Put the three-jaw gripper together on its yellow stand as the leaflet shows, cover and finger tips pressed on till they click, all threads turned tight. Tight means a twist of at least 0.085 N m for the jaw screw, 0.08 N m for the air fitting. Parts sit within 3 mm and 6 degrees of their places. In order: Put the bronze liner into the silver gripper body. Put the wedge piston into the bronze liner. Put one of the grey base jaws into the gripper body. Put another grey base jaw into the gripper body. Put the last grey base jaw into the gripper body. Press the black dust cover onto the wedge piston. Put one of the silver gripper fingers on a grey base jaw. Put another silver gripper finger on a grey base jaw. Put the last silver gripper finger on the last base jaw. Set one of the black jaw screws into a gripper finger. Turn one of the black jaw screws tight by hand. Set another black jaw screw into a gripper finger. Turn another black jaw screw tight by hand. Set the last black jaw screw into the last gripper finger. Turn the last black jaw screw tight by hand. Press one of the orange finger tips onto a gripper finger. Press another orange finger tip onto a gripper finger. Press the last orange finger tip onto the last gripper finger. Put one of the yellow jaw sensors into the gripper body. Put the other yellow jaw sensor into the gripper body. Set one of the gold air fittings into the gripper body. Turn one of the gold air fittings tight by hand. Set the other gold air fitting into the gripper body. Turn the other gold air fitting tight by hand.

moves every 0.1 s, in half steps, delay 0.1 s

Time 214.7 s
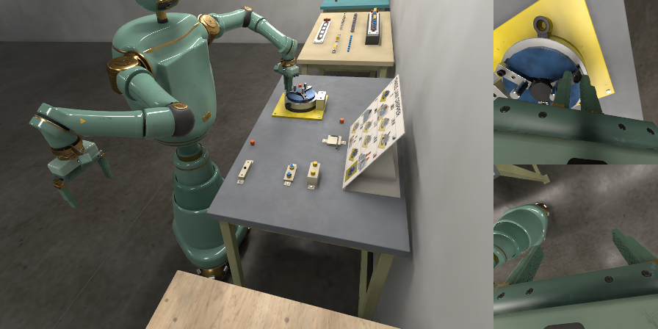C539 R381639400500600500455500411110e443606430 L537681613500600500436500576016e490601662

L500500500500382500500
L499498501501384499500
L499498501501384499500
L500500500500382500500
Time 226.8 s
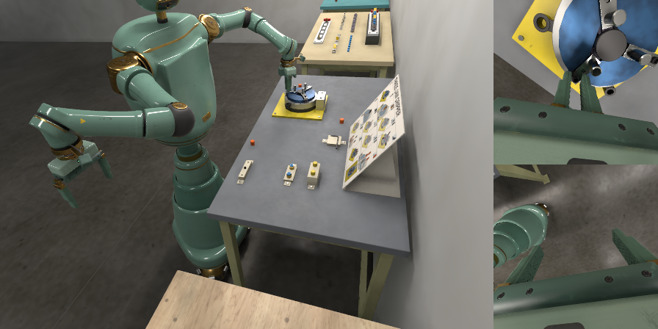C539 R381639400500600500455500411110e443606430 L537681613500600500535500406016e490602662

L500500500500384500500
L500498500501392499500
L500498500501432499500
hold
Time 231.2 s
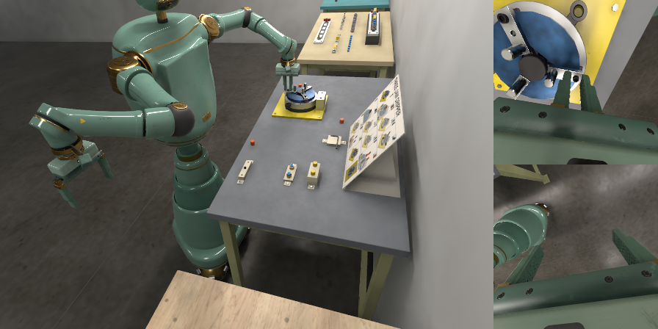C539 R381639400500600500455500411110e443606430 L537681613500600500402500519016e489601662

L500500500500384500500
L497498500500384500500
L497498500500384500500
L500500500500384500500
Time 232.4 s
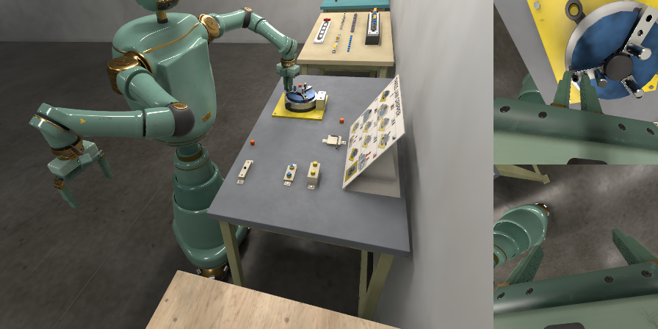C539 R381639400500600500455500411110e443606430 L537681613500600500586500449016e489602662

L499500501500432500500
hold
hold
hold
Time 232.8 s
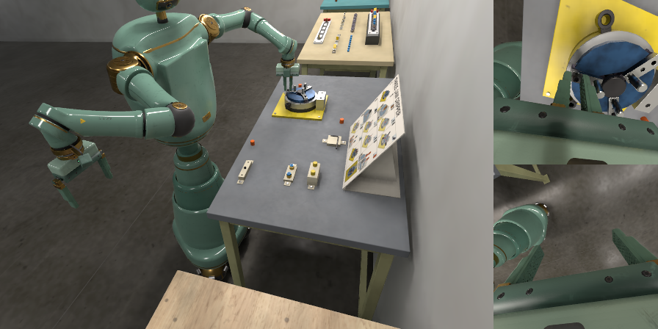C539 R381639400500600500455500411110e443606430 L537681613500600500597500477016e489602662

L499498499500550500484
L499498499500600500500
L500500500500616500500
L500498500500616500500
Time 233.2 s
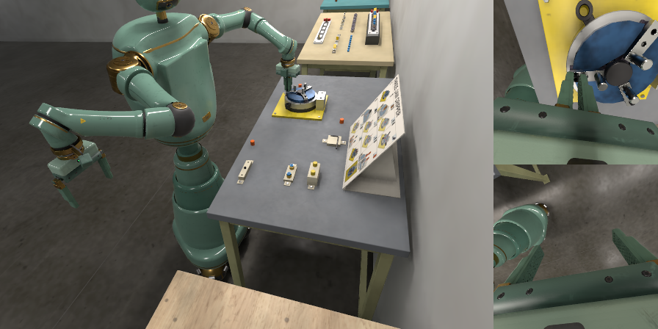C539 R381639400499600500455500411110e443606430 L537681613500600500575500434009e489602662

L500498500500616500500
L500498500500618500500
L500498500500618500500
L499498499500618500500
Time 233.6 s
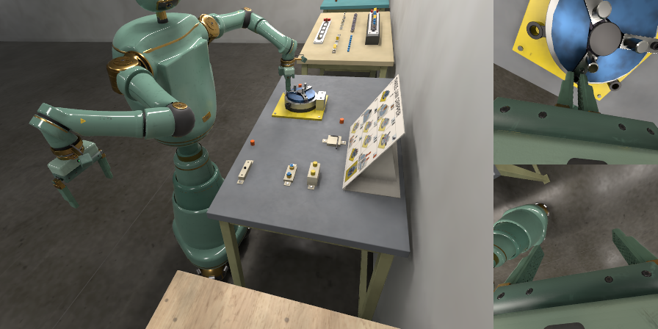C539 R381639400499600500455500411110e443606430 L537681613500600500484500401009e489602662

L499498499500616500500
L499498499499616501500
L499498499499618501500
L499498499500618500500
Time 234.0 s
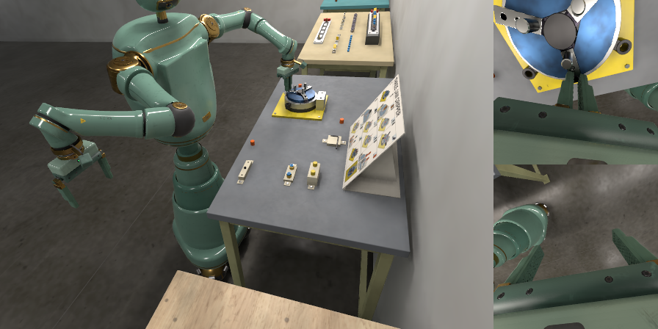C539 R381639400499600500455500411110e443606430 L537681613500600500419500441009e489602662

L499498499500616500500
L499498499499616501500
L499498499499618501500
L499498499499618499500e501490501
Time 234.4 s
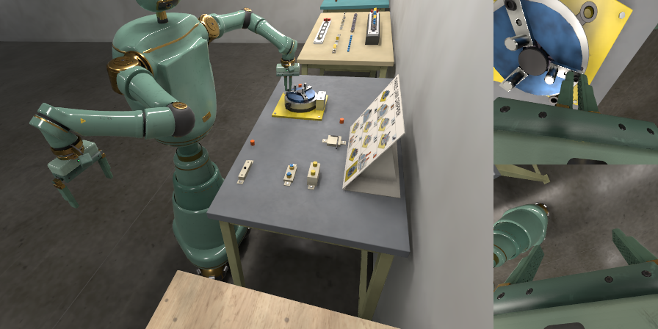C539 R381639400499600500455500411110e443606430 L537681613500600500404500526009e489603662

L497498500499616499500
L499498499499616501500
L499498499499616501500
L500498500500616500500
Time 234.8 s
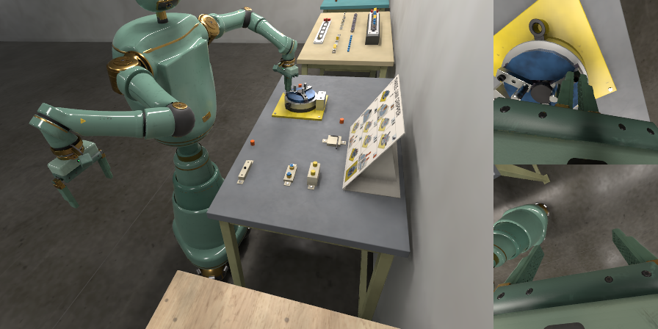C539 R381639400499600500455500411110e443606430 L537681613499600500461500592009e490602662

L500498500499616499500
L500498500499618499500
L500498500500618500500
L500498500500600500510
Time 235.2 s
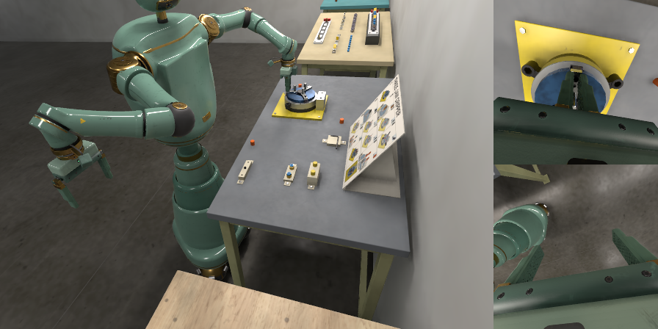C539 R381639400500600500455500411110e443606430 L537681613500600500557500582009e490602662

L499498499500518500507
L497498500500430500500
L499500501500390500500
L501500501500382500500
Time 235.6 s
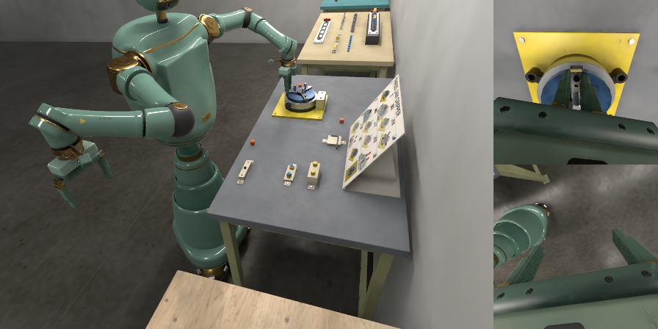C539 R381639400500600500455500411110e443606430 L537681613500600500541500591016e490602662

L500500500500382500500
L500500500500382500500
L500498500500382500500
L500498500500384500500
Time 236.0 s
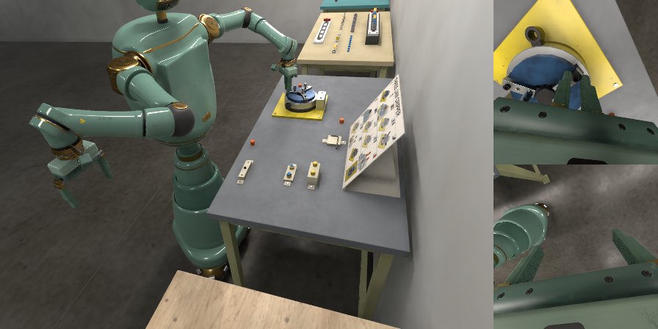C539 R381639400500600500455500411110e443606430 L537681613500600499454500589016e489602662

L499500501501384501500
L499500501501382501500
L499500499501384499500
L499498499501384499500
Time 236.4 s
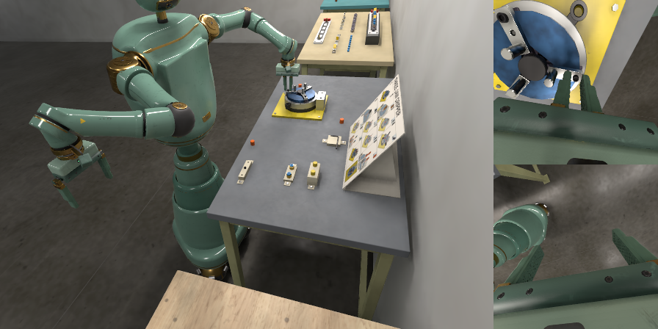C539 R381639400500600500455500411110e443606430 L537681613500600500402500519016e489602662

L500498500500382500500
L499500501500382500500
L499500501500384500500
L500500500500384500500
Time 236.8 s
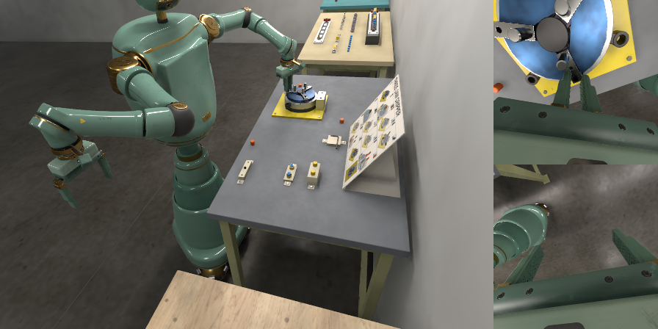C539 R381639400500600500455500411110e443606430 L537681613501600500431501427016e489602662

L500500500500382500500
L500500500500382500500
L500498500500384500500
L500498500500384500500
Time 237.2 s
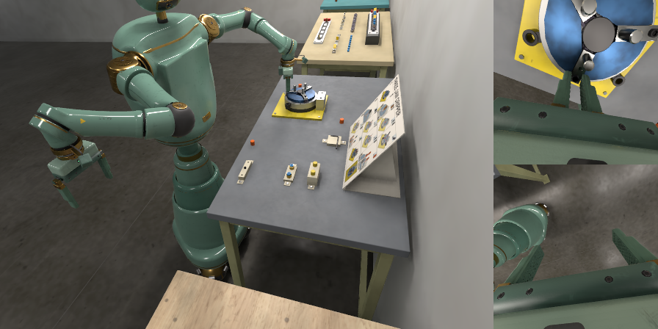C539 R381639400500600500455500411110e443606430 L537681613500600500514500401016e489602662

L499500501500382500500
L499500501500384500500
L500498500500384500500
L500498500500392500500
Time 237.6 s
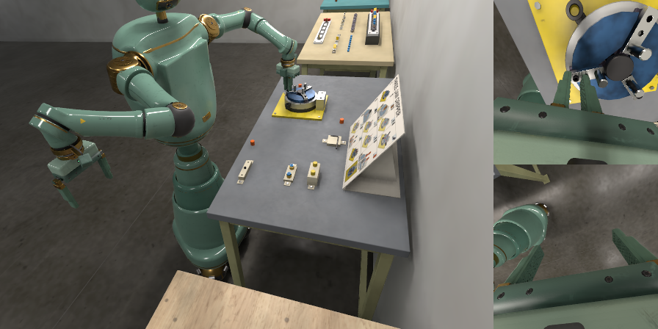C539 R381639400500600500455500411110e443606430 L537681613500600500580501440016e489602662

L499500499501432499500
hold
L500500500500498500500
hold
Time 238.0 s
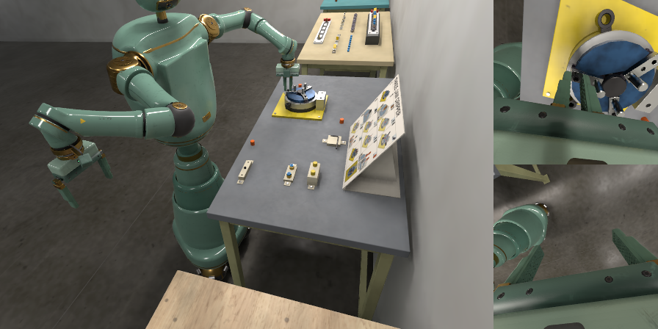C539 R381639400500600500455500411110e443606430 L537681613500600501597500477016e490602662

L500498500499508499484
L500498500499550499500
L499498501500594500500
L500498500500614500500
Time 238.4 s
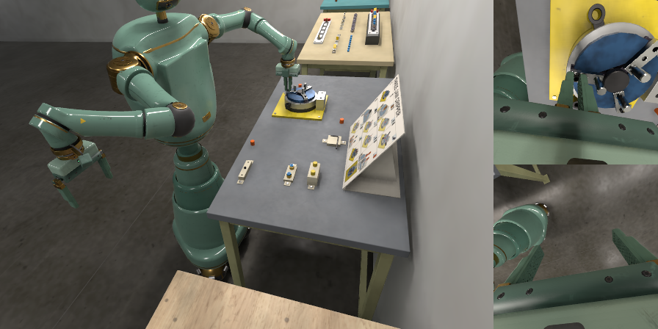C539 R381639400500600500455500411110e443606430 L537681613500600500588500452009e489602662

L500498500500618500500
L499498499500616500500
L497498500500616500500
L500498500500616500500
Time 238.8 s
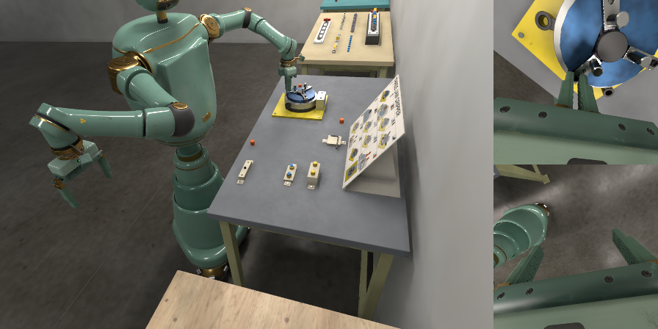C539 R381639400499600500455500411110e443606430 L537681613500600500507500400009e489602662

L500498500500618500500
L500498500500618500500
L499498499500616500500
L499498499500616500500
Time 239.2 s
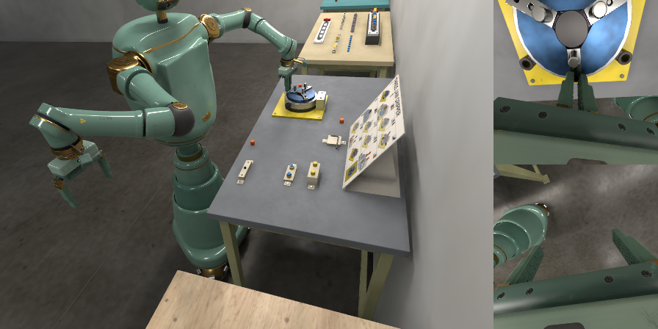C539 R381639400499600500455500411110e443606430 L537681613500600500426500432009e489602662

L499498499500618500500
L499498499500618500500
L499498499499618501500
L499498499499616501500
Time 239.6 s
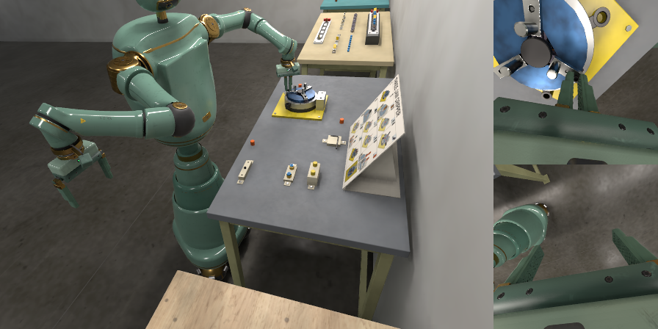C539 R381639400499600500455500411110e443606430 L537681613500600500401500516009e489603662

L497498500500616500500
L497498500499618499500
L499498499499618499500
L499498499500616500500
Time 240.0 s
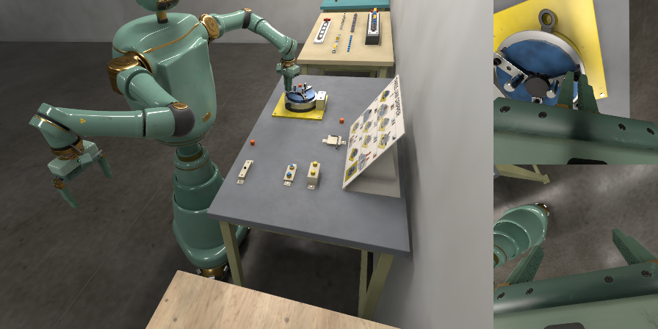C539 R381639400500600500455500411110e443606430 L537681613500600500441500581009e489603662

L499498499500616500500
L500498500499616501500
L500498500499618501500
L500498500499618499500
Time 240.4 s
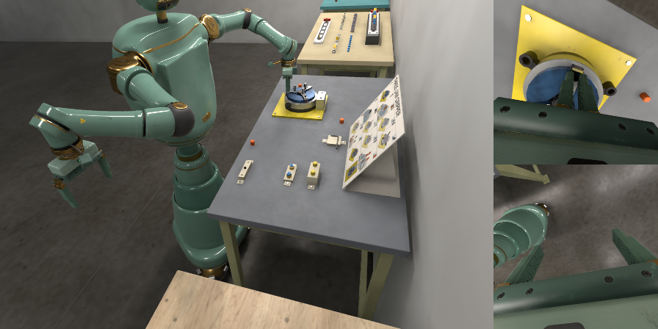C539 R381639400500600500455500411110e443606430 L537681613499600500537500593009e489603662

L500498500499600499510
L500498500500518500507
L499498499500430500500
L499498499500390500500
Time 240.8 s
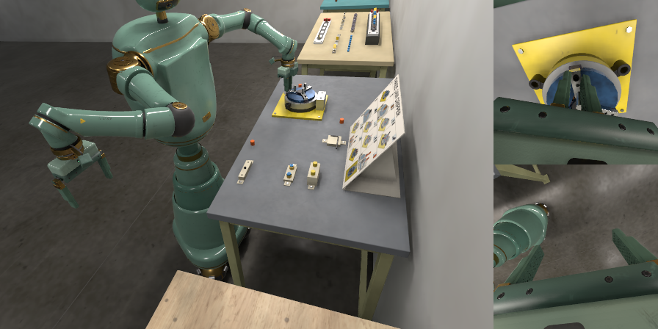C539 R381639400500600500455500411110e443606430 L537681613500600500551500586016e489603662

L499500501500382500500
L500500503500382500500
L499500501500382500500
L500498500500382500500
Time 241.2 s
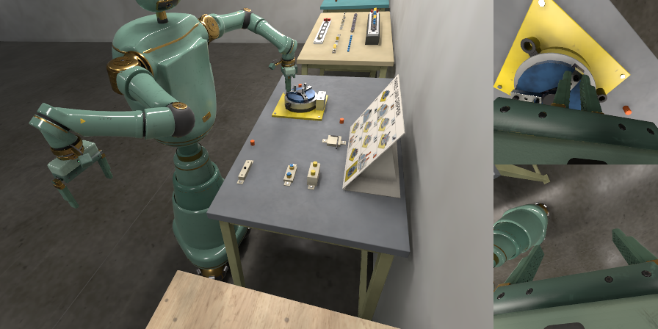C539 R381639400500600500455500411110e443606430 L537681613500600499464501593016e489603662

L500498500501384501500
L500500500501384501500
L500500500501382499500
L500500500501382499500
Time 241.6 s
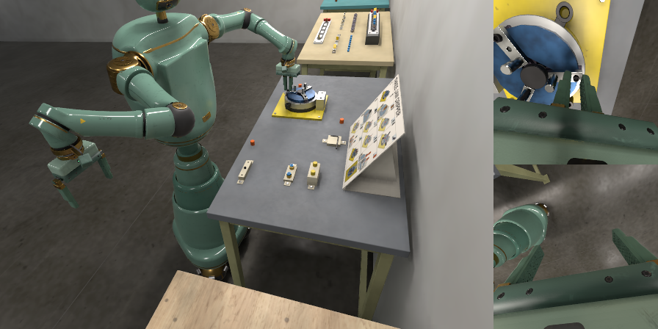C539 R381639400499600500455500411110e443606430 L537681613500600500405500530016e489603662

L497500500500400500484
L497498500499482501500
L499498501500572500500
L500498500500610500500
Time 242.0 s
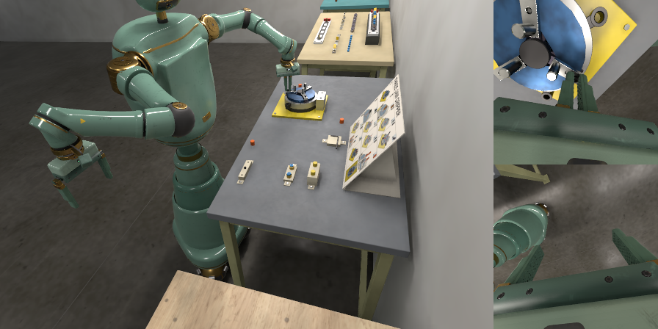C539 R381639400500600500455500411110e443606430 L537681613500600500401500515008e489603662

L500498500500618500500
L501498501500618500500
L500500500500500500500
hold
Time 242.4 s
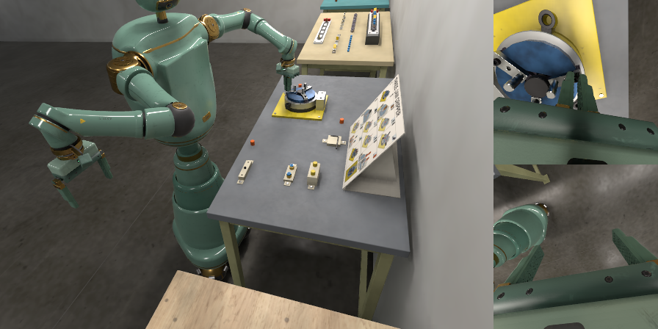C539 R381639400500600500455500411110e443606430 L537681613499600500423500564008e489603662

hold
hold
hold
L499498501500508500500
L499498501500550500500
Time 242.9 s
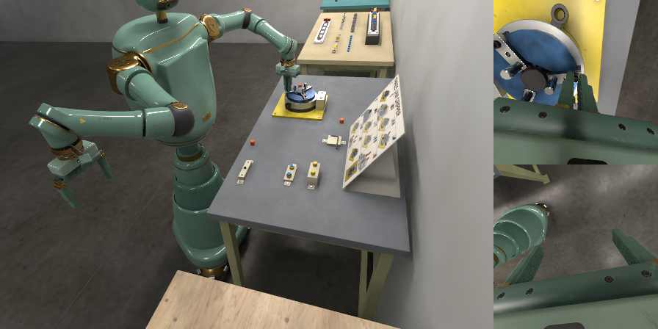C539 R381639400500600500455500411110e443606430 L537681613500600500418500557008e489603662

L500500500500586500500
L500500500500564500500
L500500500500524500500
hold
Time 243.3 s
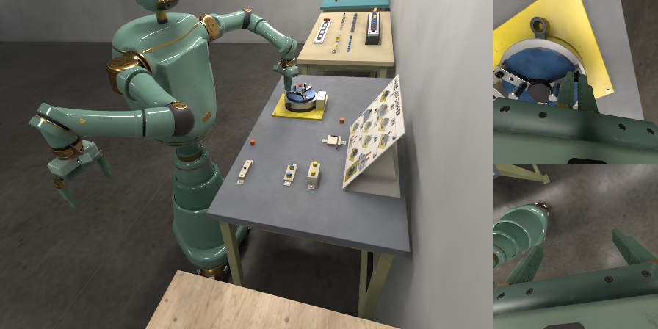C539 R381639400500600500455500411110e443606430 L537681614500600500448500586008e489603662

hold
L499500499500500500510
L500500497500500500509
hold
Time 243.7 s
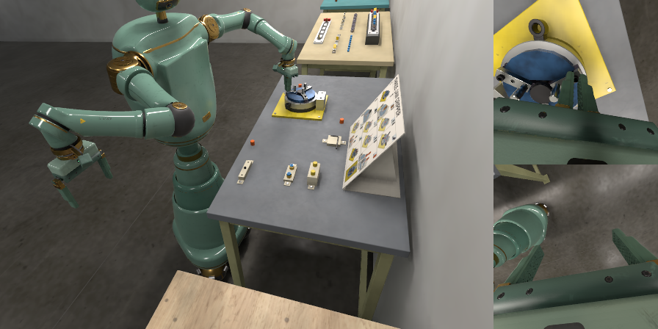C539 R381639400500600500455500411110e443606430 L537681613499600500450500587018e489603662

L500498500
hold
hold
hold
L499472501
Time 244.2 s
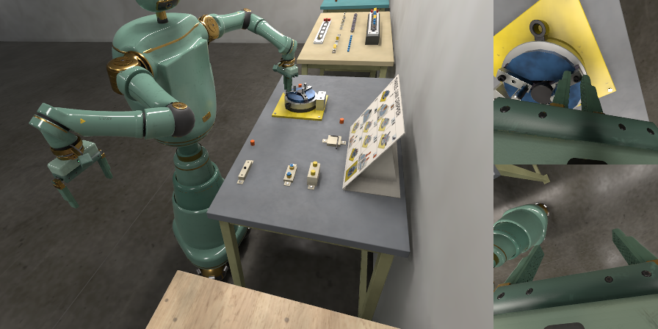C539 R381639400500600500455500411110e443606430 L537681613499600500450500587017e489603662

L497446492
L474452443
L449472390
L444486375
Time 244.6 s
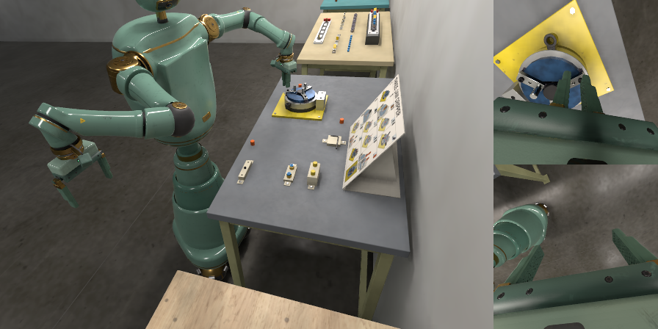C539 R381639400500600500455500411110e443606430 L533672605500600500450500587017e489602662

L447496381
L447504386
L449508390
L450510389
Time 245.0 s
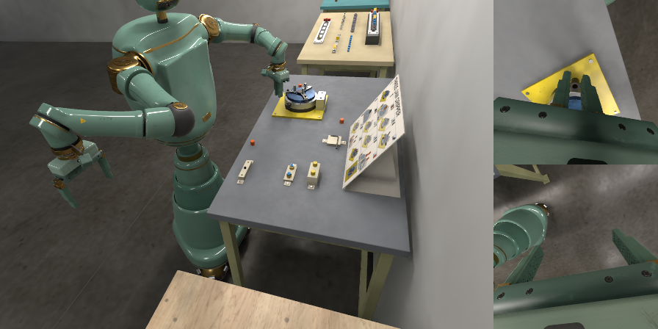C539 R381639400499600500455500411110e443606430 L520672575500600501450499587017e502622645

L449512388
L447514389
L449516390
L449518390
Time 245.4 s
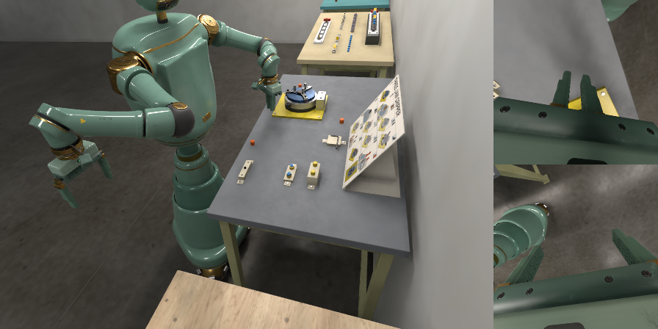C539 R381639400499600500455500411110e443606430 L510675550500600501450499587017e511631622

L449518390497500500500
L449520390e498532387
L450522392e485532386
L447524392e475528388
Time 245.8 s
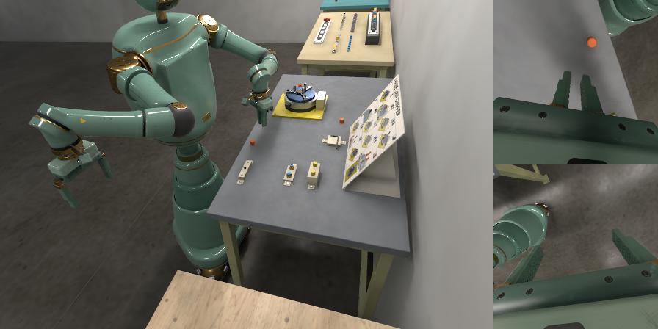C539 R381639400499600500455500411110e443606430 L500679529500600501450499587017e513636602

L449526393e467524391
L450528392e457524396
L450530395e448520400
L455532404e445516412
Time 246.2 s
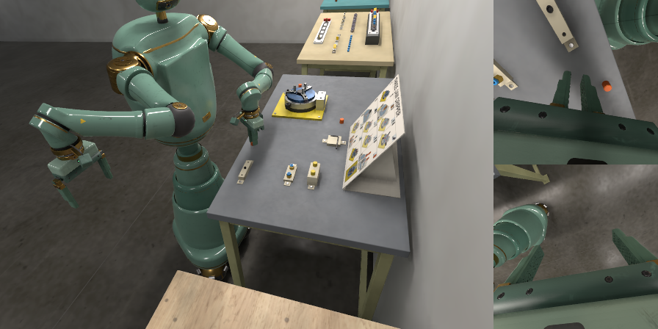C539 R381639400499600500455500411110e443606430 L489685505500600501450499587017e506641577

L461532415e444512425
L467530432e451510441
L477524451
L489514476
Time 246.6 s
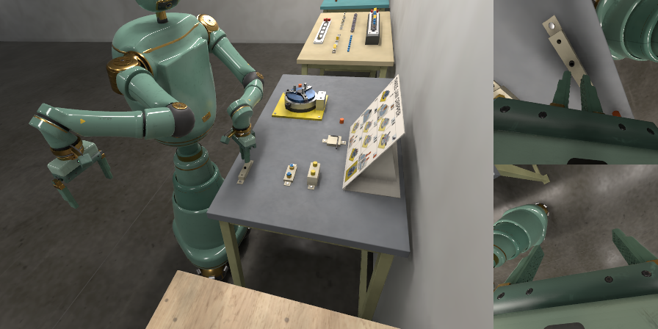C539 R381639400499600500455500411110e443606430 L481692487500600501450499587017e495643559

hold
L501502501
hold
L500502500
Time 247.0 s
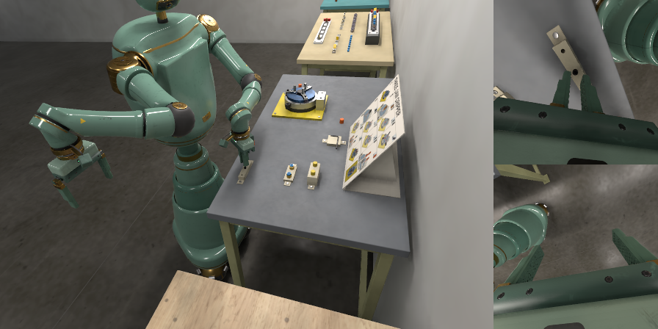C539 R381639400499600500455500411110e443606430 L481693485500600500450500587017e492643556

L500510500
L500520500
L500522500
L500518500499500499500
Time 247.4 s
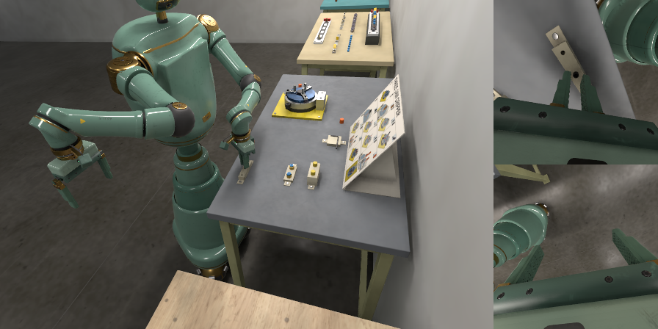C539 R381639400500600500455500411110e443606430 L481697485500600500450500587017e491644557

L500514500
L500508500
L500504500
hold
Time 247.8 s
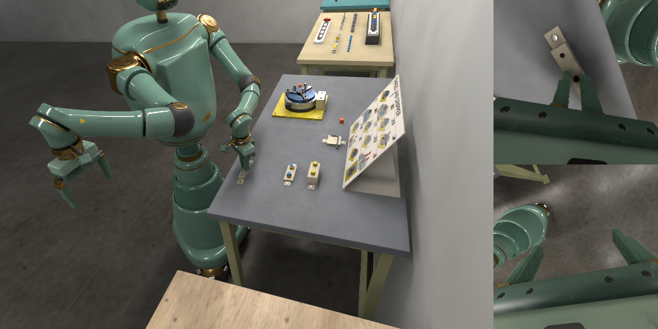C539 R381639400500600500455500411110e443606430 L481699485500600499450501587017e490645557

L499500501
L499500501500500500483
hold
hold
hold
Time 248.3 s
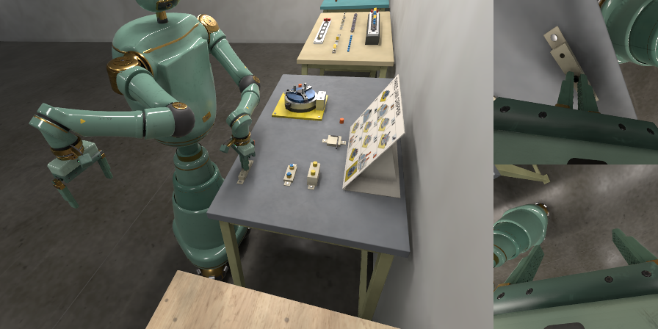C539 R381639400500600500455500411110e443606430 L481699485500600500450501587009e490645557

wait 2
L500470500
L503440506500492500500
L517430523501458501500
L529430545501420501500
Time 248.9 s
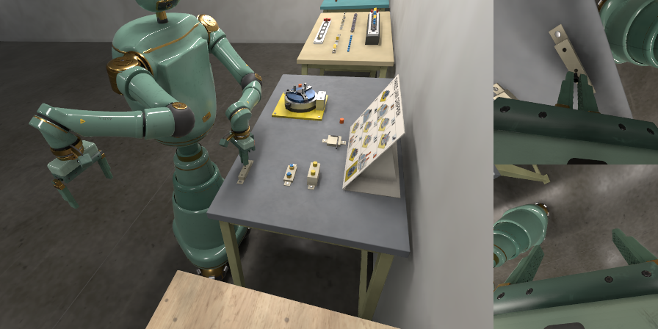C539 R381639400500600500455500411110e443606430 L482689487500600499439501579009e495642558

L542430566501406501500
L553434581501406501500
L558440591504410501500
L559444595504412501500
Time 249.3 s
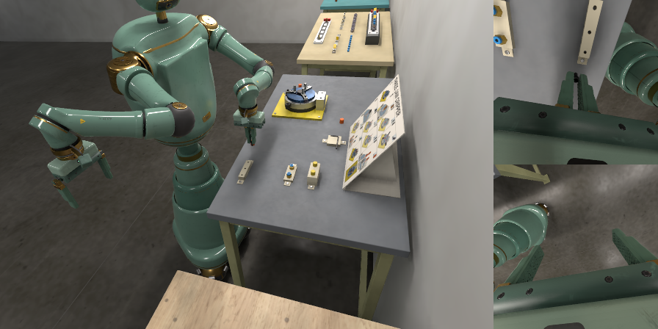C539 R381639400500600500455500411110e443606430 L491676501501600498404501529009e507635568

L561448597503412503500e555442594
L562452598503412503500e543446602
L564456599501414501500e533444603
L565460601503416500500e523444608
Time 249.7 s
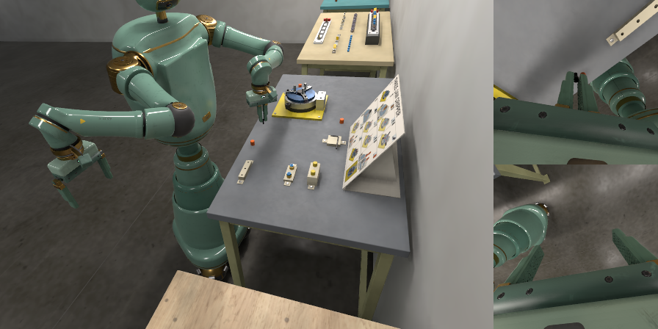C539 R381639400500600500455500411110e443606430 L506664525501600499410500457009e520620595

L567464602501416501500e510448610
L567466602501418501500e498452609
L567468605501418501500e486456607
L567472605503416500500e478460604
